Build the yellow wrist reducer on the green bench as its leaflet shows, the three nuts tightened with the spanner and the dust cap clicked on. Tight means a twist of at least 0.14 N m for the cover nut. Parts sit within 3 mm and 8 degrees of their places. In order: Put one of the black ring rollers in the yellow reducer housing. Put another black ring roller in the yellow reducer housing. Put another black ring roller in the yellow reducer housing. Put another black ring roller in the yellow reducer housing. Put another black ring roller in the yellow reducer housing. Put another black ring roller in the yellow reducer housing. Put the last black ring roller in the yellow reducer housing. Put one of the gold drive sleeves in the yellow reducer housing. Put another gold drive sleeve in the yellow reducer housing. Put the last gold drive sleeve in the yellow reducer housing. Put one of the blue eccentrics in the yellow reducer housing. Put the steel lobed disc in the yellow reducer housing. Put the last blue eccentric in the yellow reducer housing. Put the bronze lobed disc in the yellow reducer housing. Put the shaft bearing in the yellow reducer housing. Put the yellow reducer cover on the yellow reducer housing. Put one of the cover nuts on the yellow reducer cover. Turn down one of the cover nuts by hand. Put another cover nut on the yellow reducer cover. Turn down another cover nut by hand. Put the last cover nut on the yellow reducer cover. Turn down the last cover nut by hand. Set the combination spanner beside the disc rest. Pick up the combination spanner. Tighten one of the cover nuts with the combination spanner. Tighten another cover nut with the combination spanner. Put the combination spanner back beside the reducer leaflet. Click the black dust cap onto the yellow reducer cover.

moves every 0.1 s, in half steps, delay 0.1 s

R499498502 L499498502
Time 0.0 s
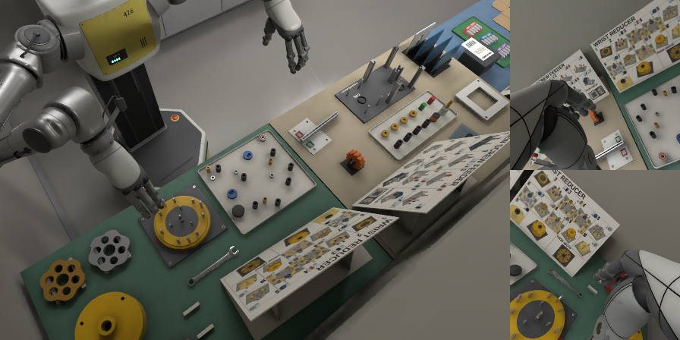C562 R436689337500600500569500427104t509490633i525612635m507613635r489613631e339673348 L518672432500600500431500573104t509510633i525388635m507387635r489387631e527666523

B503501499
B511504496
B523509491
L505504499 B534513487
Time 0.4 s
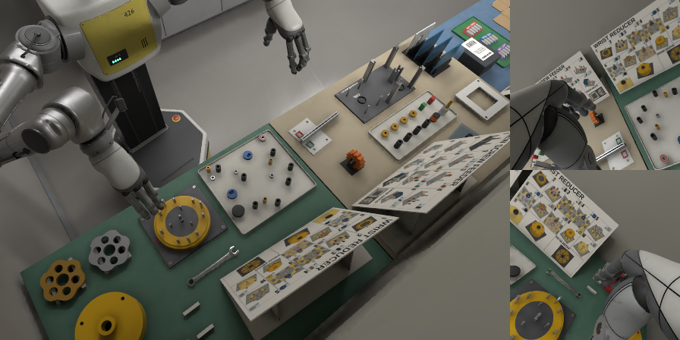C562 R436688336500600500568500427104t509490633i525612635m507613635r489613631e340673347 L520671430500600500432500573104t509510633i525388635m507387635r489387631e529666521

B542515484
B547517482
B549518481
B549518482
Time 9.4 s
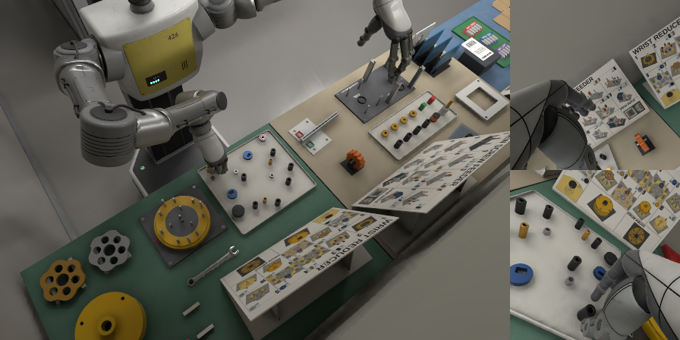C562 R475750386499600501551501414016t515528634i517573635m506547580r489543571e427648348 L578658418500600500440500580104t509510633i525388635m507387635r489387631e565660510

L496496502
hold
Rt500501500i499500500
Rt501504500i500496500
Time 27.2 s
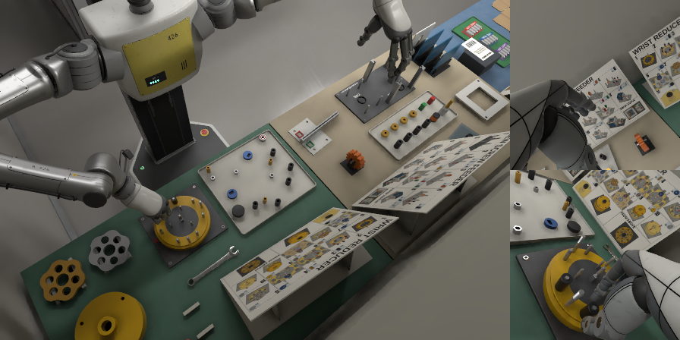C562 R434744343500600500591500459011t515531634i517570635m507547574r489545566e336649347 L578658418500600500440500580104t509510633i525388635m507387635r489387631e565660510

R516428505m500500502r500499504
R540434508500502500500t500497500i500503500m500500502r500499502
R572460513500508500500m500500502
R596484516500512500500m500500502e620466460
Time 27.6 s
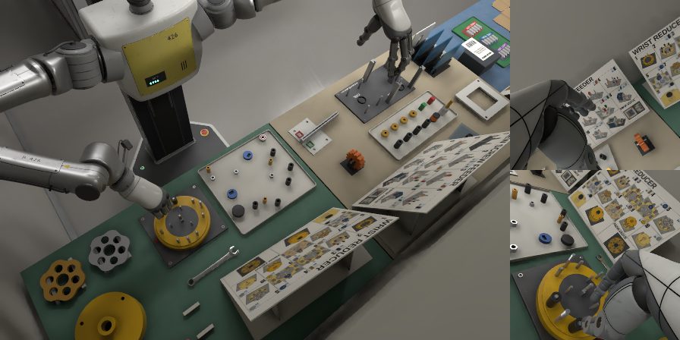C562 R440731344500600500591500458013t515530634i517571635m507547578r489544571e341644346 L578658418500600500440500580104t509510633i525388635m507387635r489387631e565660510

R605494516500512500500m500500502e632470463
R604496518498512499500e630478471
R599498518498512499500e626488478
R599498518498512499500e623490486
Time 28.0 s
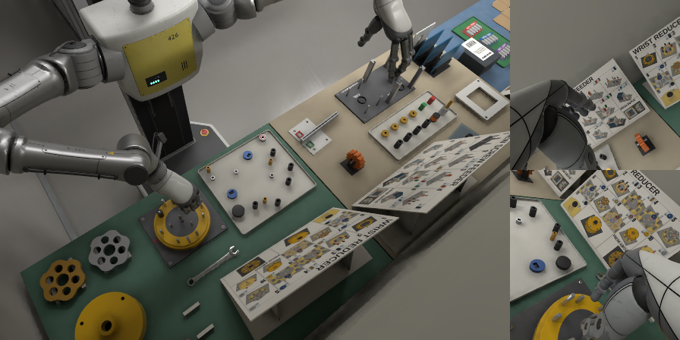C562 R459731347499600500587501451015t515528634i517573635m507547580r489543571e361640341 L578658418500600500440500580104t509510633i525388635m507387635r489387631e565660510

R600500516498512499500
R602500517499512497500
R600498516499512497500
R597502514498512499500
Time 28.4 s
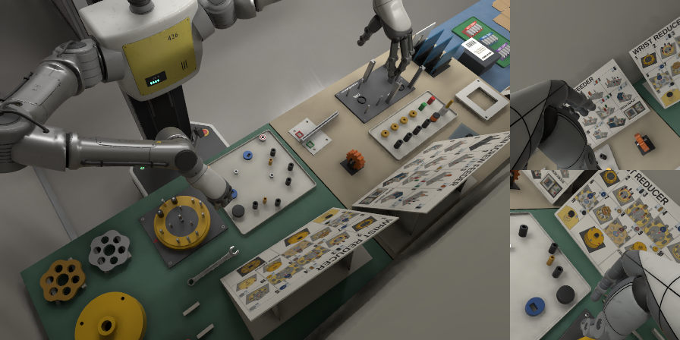C562 R483731351499600501582501443015t515528634i517573635m507547580r489543571e392639340 L578658418500600500440500580104t509510633i525388635m507387635r489387631e565660510

R592510514497512498500e607512516
R576526513498510496500e594520515
R553546509499506497500
R530556504
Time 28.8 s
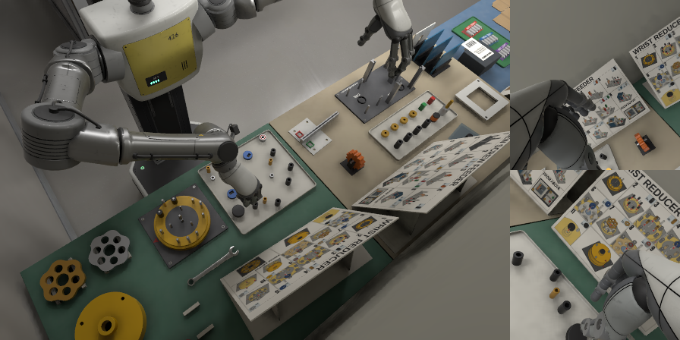C562 R501734354500600500577500437015t515528634i517573635m507547580r489543571e411643343 L578658418500600500440500580104t509510633i525388635m507387635r489387631e565660510

R510552499
R499536497
R496516500
hold
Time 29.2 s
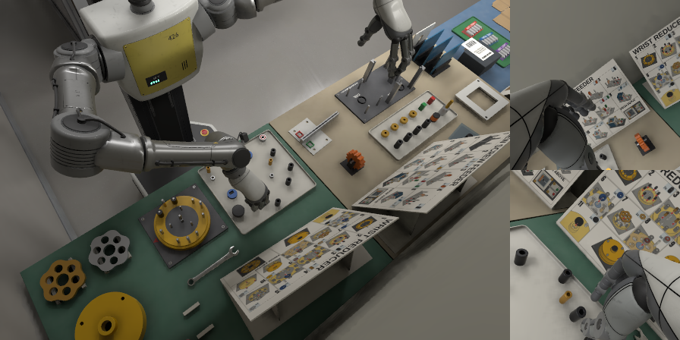C562 R504743354500600500577500436015t515528634i517573635m507547580r489543571e415648342 L578658418500600500440500580104t509510633i525388635m507387635r489387631e565660510

hold
hold
hold
hold
R496498500
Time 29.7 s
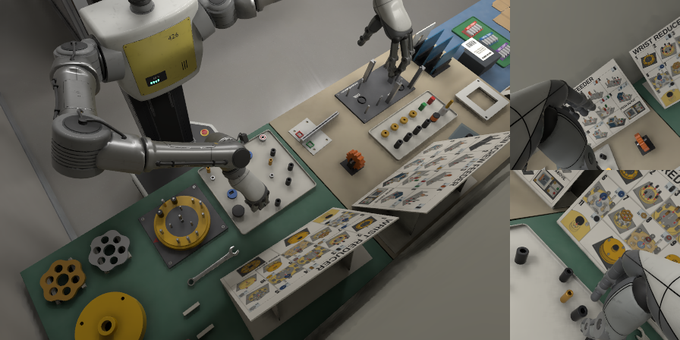C562 R504744354500600500577500436015t515528634i517573635m507547580r489543571e415648342 L578658418500600500440500580104t509510633i525388635m507387635r489387631e565660510

hold
hold
hold
R502514501
R507530500
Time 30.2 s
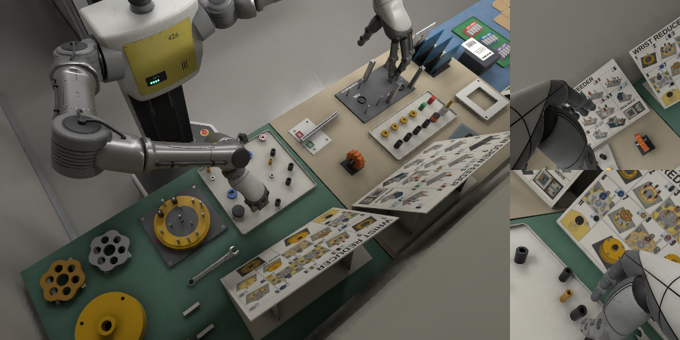C562 R504744354500600500577500436015t515528634i517573635m507547580r489543571e415648342 L578658418500600500440500580104t509510633i525388635m507387635r489387631e565660510

R506538501
R502534501
R499520502
R497506501
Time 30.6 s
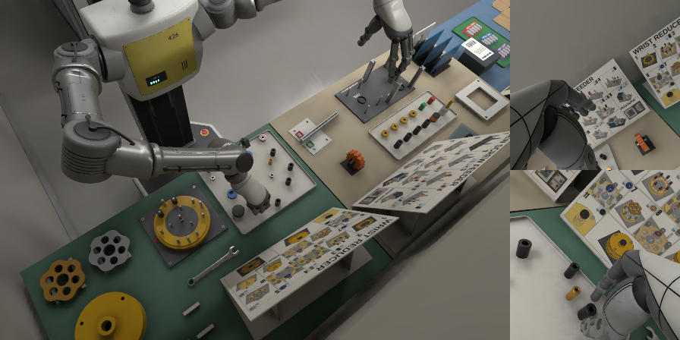C562 R506751354500600500577500436015t515528634i517573635m507547580r489543571e418653342 L578658418500600500440500580104t509510633i525388635m507387635r489387631e565660510

hold
Rt500503500i499499500
Rt501506500i500496500
hold
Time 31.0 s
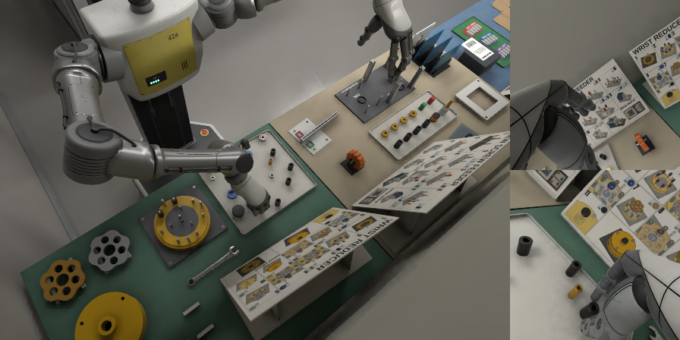C562 R506752354500600500577500436014t515530634i516572635m507547580r489543571e418653342 L578658418500600500440500580104t509510633i525388635m507387635r489387631e565660510

Rt501505500i500495500
Rt501504500i500495500
Rt501504500i500495500
Rt500501500i500499500
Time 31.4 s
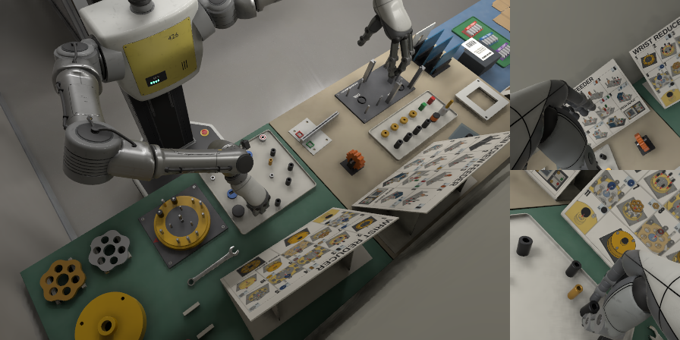C562 R506752354500600500577500436005t516535635i517567636m507547580r489543571e418653342 L578658418500600500440500580104t509510633i525388635m507387635r489387631e565660510

Rt500505498i501495498m500500499
Rt501511496i502489496m500500497r500500497
Rt501514495i502486495m500500496
R497496501t501514496i502487496r500500497
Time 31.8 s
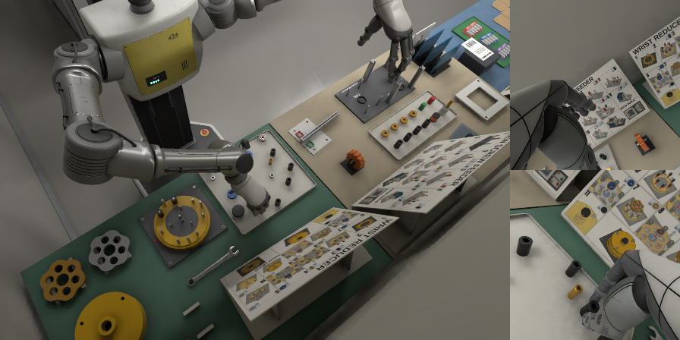C562 R506752354500600500577500436004t516536634i517566635m507547579r489543570e418653342 L578658418500600500440500580104t509510633i525388635m507387635r489387631e565660510

R497480501t501513496m500500497r500500497
R497460501t501513496m500500497r500500497
R495434501t501513496m500500497r500500497
R489416498t501513496m500500497r500501497e473450510
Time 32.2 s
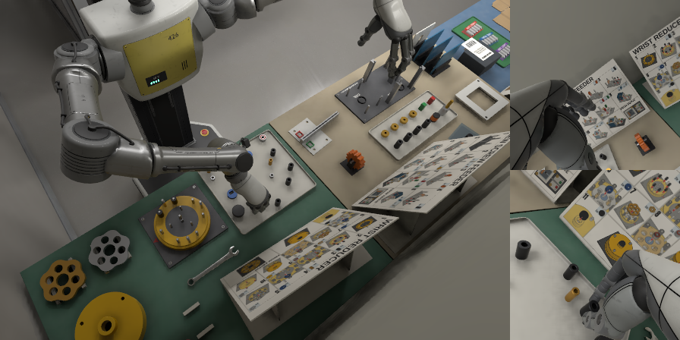C562 R506747354500600500577500436003t516537634i517565635m507547574r489544565e416649342 L578658418500600500440500580104t509510633i525388635m507387635r489387631e565660510

R470414484500498500500t501513496m500500497r500501497
R448428471500494500500t501513496m500500497r500501497
R425458457502490501500t501513496m500500497r500501498
R413482450502488501500t501513496m500501497
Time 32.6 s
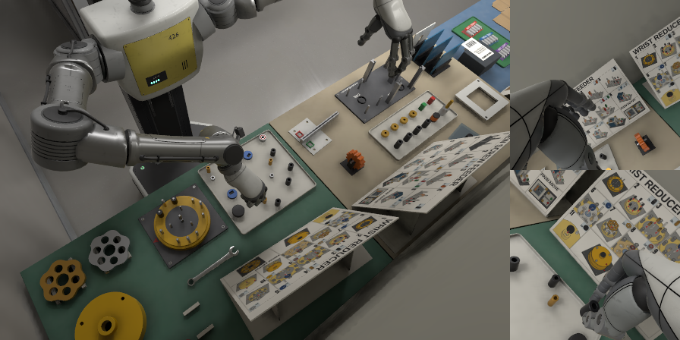C562 R500732351500600499578499438003t516537634i517565635m507547571r489545562e406641342 L578658418500600500440500580104t509510633i525388635m507387635r489387631e565660510

R407496446502488501500t501513496r500502499
R408498447500488500500t501513496e396510486
R409500450500488500500t501513496e398510494
R409500450500490500500t501513496
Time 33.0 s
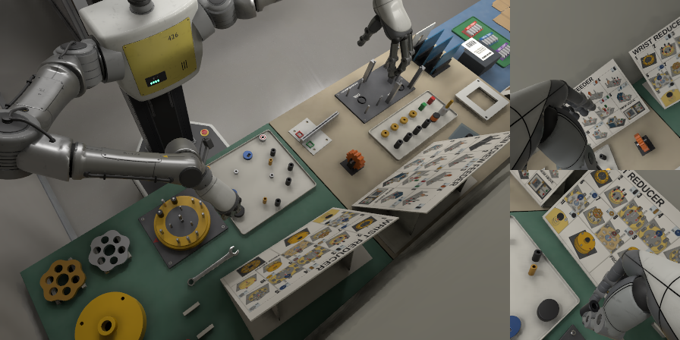C562 R482730340500600500583499445004t516537634i517565635m507548568r489547560e383642338 L578658418500600500440500580104t509510633i525388635m507387635r489387631e565660510

R416508454502490501500t501513496
R427516458502490501500t501513496
R453530474t501513496
R478534489t501513496
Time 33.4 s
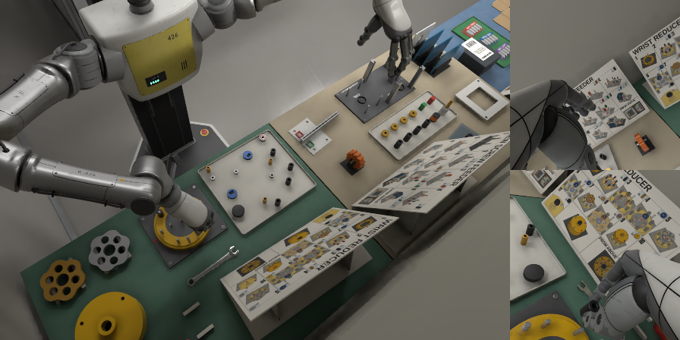C562 R465732330500600500588500452004t516537634i517565635m507548568r489547560e363645338 L578658418500600500440500580104t509510633i525388635m507387635r489387631e565660510

R496524500t501513496
Rt501513496
Rt501513496
Rt501513496
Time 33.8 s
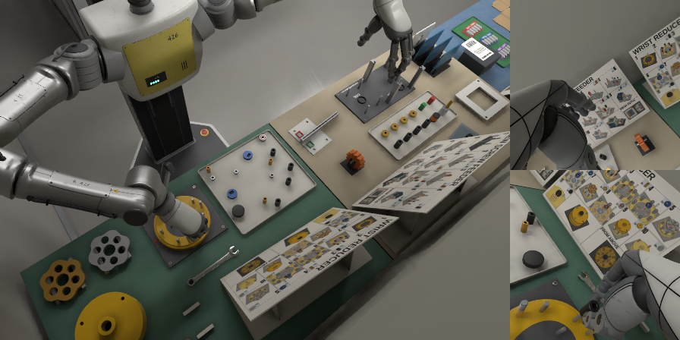C562 R463737328500600500588500452004t516537634i517565635m507548568r489547560e362648337 L578658418500600500440500580104t509510633i525388635m507387635r489387631e565660510

Rt501513496
Rt501513496
Rt501513496
R501500503t501513496
Rt501513496
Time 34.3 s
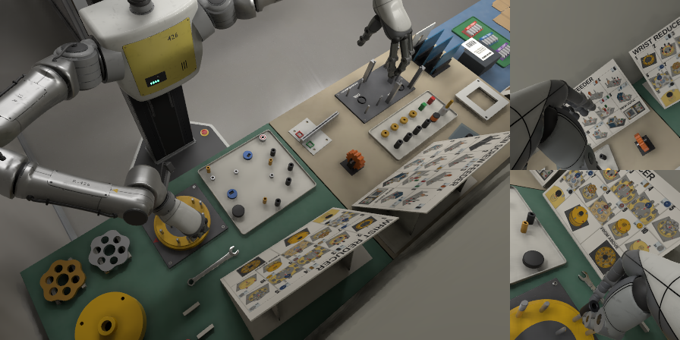C562 R463737328500600500588500452004t516537634i517565635m507548568r489547560e362648337 L578658418500600500440500580104t509510633i525388635m507387635r489387631e565660510

Rt501513496
Rt501513496
Rt501513496
R496498502t501513496
R493502503t501513496
R493506503t501513496
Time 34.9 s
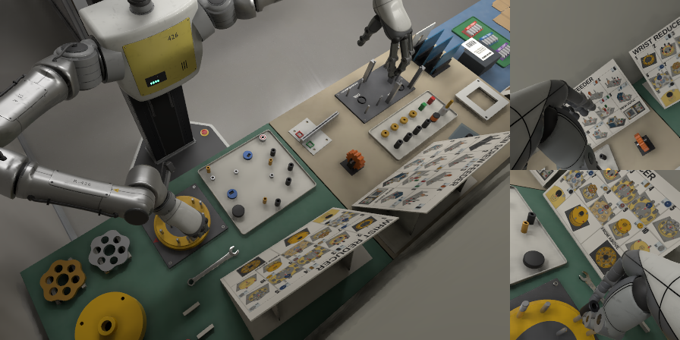C562 R463737329500600500588500452004t516537634i517565635m507548568r489547560e362648337 L578658418500600500440500580104t509510633i525388635m507387635r489387631e565660510

R495508501t501513496
R497508501
R499508502
R499508502
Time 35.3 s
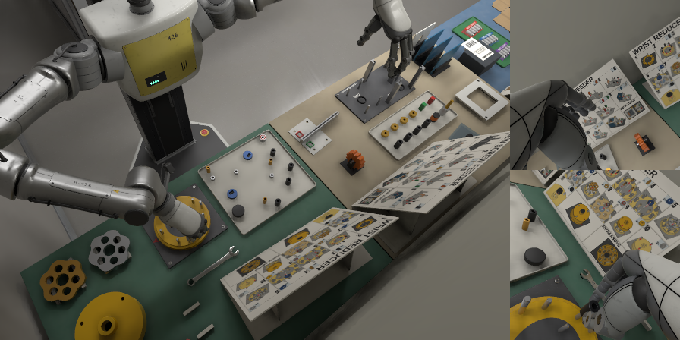C562 R462739329500600500588500452004t516537634i517565635m507548568r489547560e362649337 L578658418500600500440500580104t509510633i525388635m507387635r489387631e565660510

R497508501
R497510501e511500497
R499510502
R499508502
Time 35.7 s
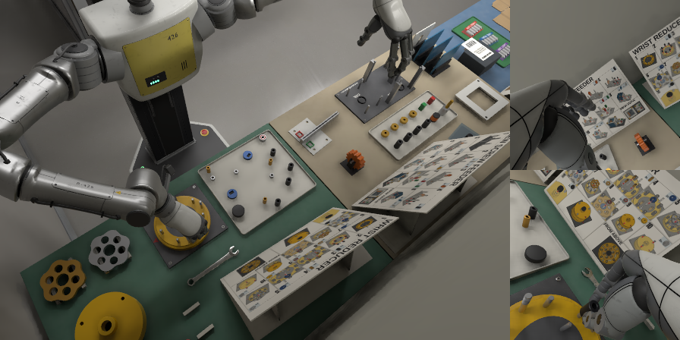C562 R462741329500600500588500452004t516537634i517565635m507548568r489547560e363649337 L578658418500600500440500580104t509510633i525388635m507387635r489387631e565660510

R498508503
R497508501
R497510501
R499510502
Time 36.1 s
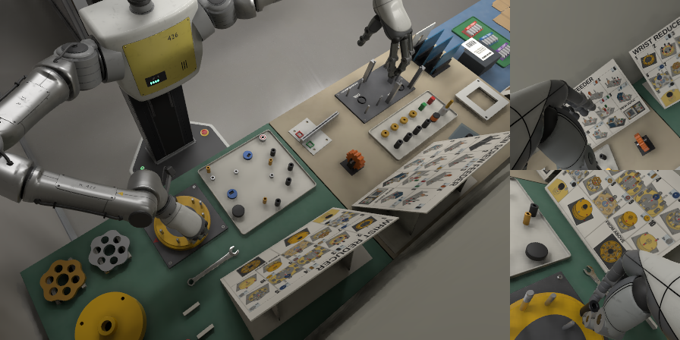C562 R462744329500600500588500452004t516537634i517565635m507548568r489547560e364650336 L578658418500600500440500580104t509510633i525388635m507387635r489387631e565660510

R499508502
R499504502
hold
hold
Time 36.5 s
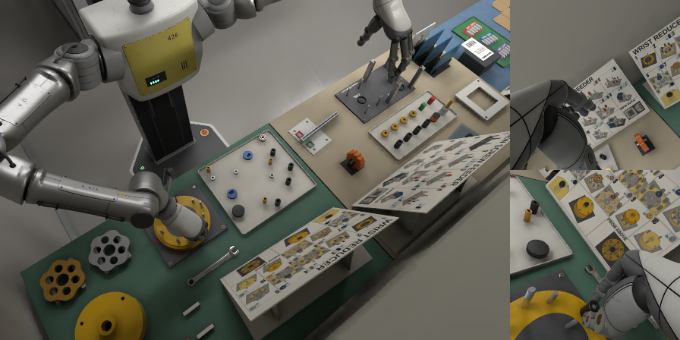C562 R462745329500600500588500452004t516537634i517565635m507548568r489547560e364651336 L578658418500600500440500580104t509510633i525388635m507387635r489387631e565660510

R497500501t501510497i501490497
Rt500503499i500497499
Rt500499500i500501500
hold
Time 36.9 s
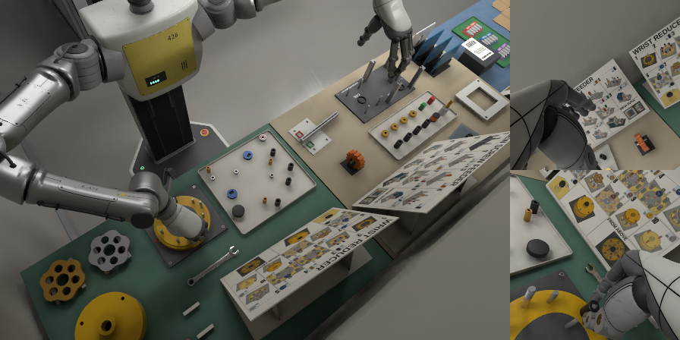C562 R462745329500600500588500452005t516536634i517566635m507548568r489547560e364651336 L578658418500600500440500580104t509510633i525388635m507387635r489387631e565660510

Rt500499500
Ri500501500
Rt500498500i500502500
Rt500498500i500502500
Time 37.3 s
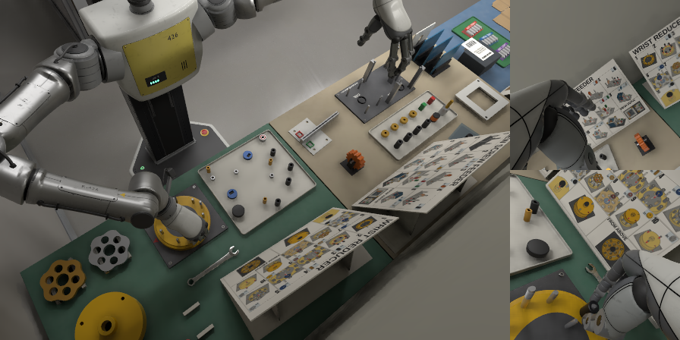C562 R462745329500600500588500452009t516534634i517569635m507548568r489547560e364651336 L578658418500600500440500580104t509510633i525388635m507387635r489387631e565660510

Rt500498500m500500501r500499501
Rt500498500m500498504r500498505
R499494502m500499508r500497507
R499478502m500500505r500498507
R501456503t500498500i500502500m500500503r500499506
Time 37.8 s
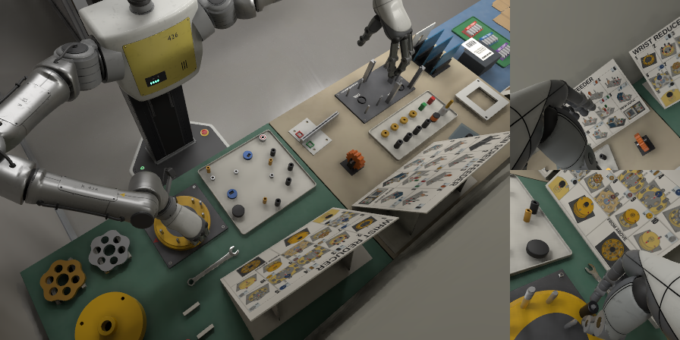C562 R462744329500600500588500452010t515532634i517570635m507547574r489544566e364651336 L578658418500600500440500580104t509510633i525388635m507387635r489387631e565660510

R513436510500502500500t499496500i499503500m499500502
R523430516500506500500
R531450519500520500500m500500502
R534476518500532500500i500501500m500500502e561470504
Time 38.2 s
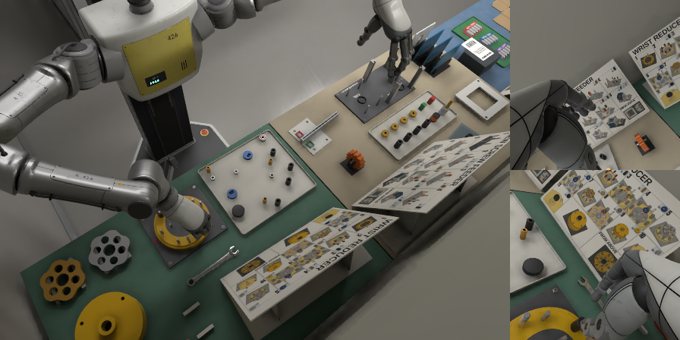C562 R466732330500600500586500449015t515528634i516572635m507547576r489543571e364646338 L578658418500600500440500580104t509510633i525388635m507387635r489387631e565660510

R541494520500538500500m500500502
R550498526499540502500m500500502
R555498529497540501500m500500502
R554500530497538501500
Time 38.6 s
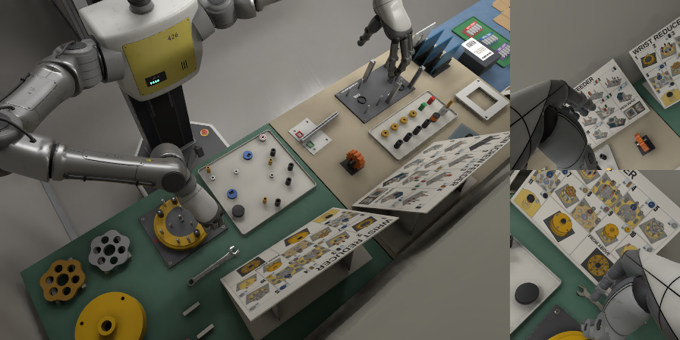C562 R477731336500600500566500425016t515528634i516573636m507547579r489544571e383640339 L578658418500600500440500580104t509510633i525388635m507387635r489387631e565660510

R554498530500538500500
R555498529500540500500
R555500529498540499500
R555500529498538499500e602500529
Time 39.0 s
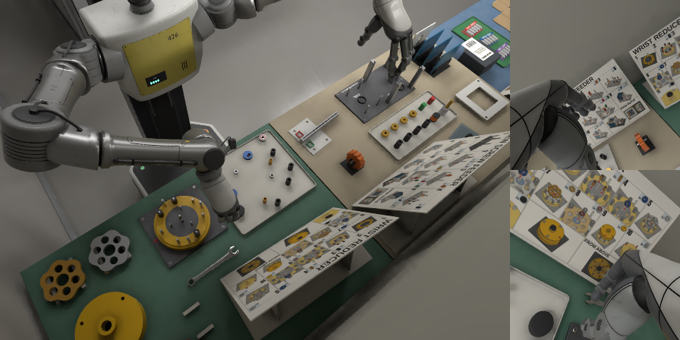C562 R487731341500600500545500411016t515528634i516573636m507547580r489544571e398639341 L578658418500600500440500580104t509510633i525388635m507387635r489387631e565660510

R555500529500538500500
R553498528500538500500
R552498529497538501500
R553498528497538501500
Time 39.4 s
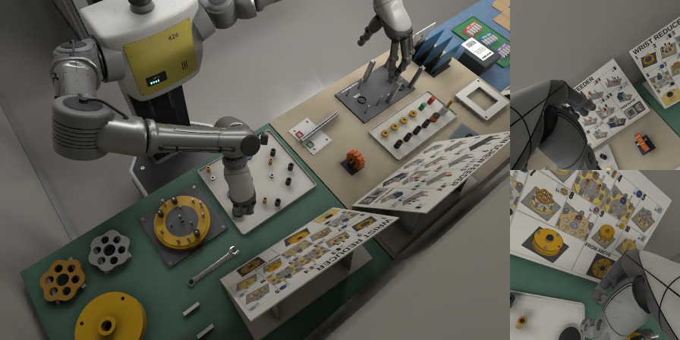C562 R499731347500600500519500402016t515528634i516573636m507547580r489544571e418640347 L578658418500600500440500580104t509510633i525388635m507387635r489387631e565660510

R553500528500538500500
R553500528500538500500
R547500526498538499500
R542500523498538499500
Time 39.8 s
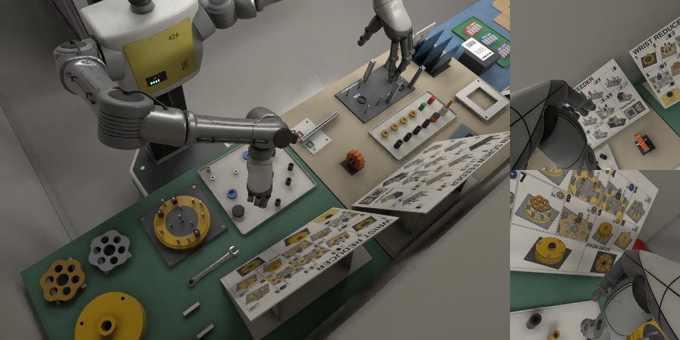C562 R512731353499600500487500401016t515528634i516573636m507547580r489544571e439645358 L578658418500600500440500580104t509510633i525388635m507387635r489387631e565660510

R534504518501540498500
R527510514501536498500
R528532515498522499500
R532552517498508499500
